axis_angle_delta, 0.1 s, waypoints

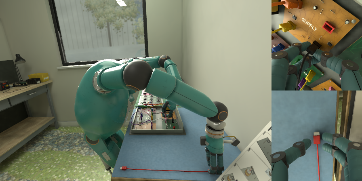R 511 -442 30, 1 1 -100, -2 -100 -1, 20, tips 0 -19 146, 12 18 146, -12 18 146. L 364 6 31, -35 33 -88, 38 -81 -45, 0, tips 0 2 140, 12 -19 149, -12 3 142. Base. Camera 305 -937 501, -13 95 -28, 99 11 -8

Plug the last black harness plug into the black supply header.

right position: -0.1 0.1 -0.6; rotation: 0.94 0.35 -0.06 0.7; gripper: 2.0; thumb: 0.0 0.0 0.0; index: 0.0 0.0 0.0; middle: 0.0 0.0 0.1
left position: 0.0 0.2 -0.3; rotation: -1.00 -0.03 0.07 1.1; thumb: 0.0 -0.7 -0.3; index: 0.0 2.3 -0.9; middle: 0.0 0.2 -0.1
base: 0.0 0.0 0.0
